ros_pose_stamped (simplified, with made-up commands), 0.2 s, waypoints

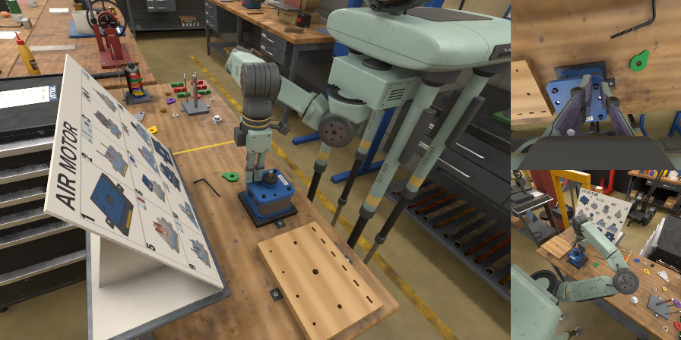R 555 51 80, 0 0 -100, -15 -99 0, 14. Base. Camera 812 504 524, -39 -66 -64, -89 46 7
pose: {position: {x: 0.5555, y: 0.0506, z: 0.0804}, orientation: {x: -0.997, y: 0.075, z: -0.001, w: 0.000}}
gripper: {position: 0.0139}
base: {forward: 0.0000, left: 0.0000, turn_left: 0.000}

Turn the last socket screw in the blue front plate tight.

pose: {position: {x: 0.5535, y: 0.0486, z: 0.0804}, orientation: {x: -0.985, y: -0.172, z: -0.001, w: 0.001}}
base: {forward: 0.0000, left: -0.0001, turn_left: 0.000}
